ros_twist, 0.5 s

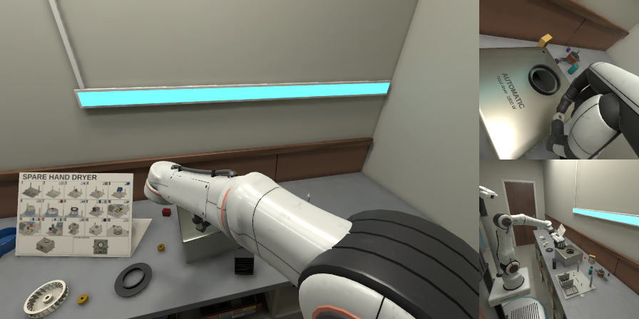R 537 106 140, 2 -3 -100, 63 -78 3, 4, tips 24 48 155, 26 83 157, 9 62 96, -14 59 85, -31 57 77. Base. Camera 30 135 649, 86 -21 -47, -24 -97 0

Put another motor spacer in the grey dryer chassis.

twist: {linear: {x: 0.005, y: -0.111, z: 0.048}, angular: {x: 0.00, y: 0.00, z: -0.08}}
gripper: {position: 0.000}
thumb: {thumb_x: 0.000, thumb_y: 0.000, thumb_z: 0.000}
index: {index_x: 0.000, index_y: 0.000, index_z: 0.000}
middle: {middle_x: 0.000, middle_y: 0.000, middle_z: 0.000}
ring: {ring_x: 0.000, ring_y: 0.000, ring_z: 0.000}
little: {little_x: 0.000, little_y: 0.000, little_z: 0.000}
cmd_vel: {linear: {x: 0.000, y: 0.000}, angular: {z: 0.000}}
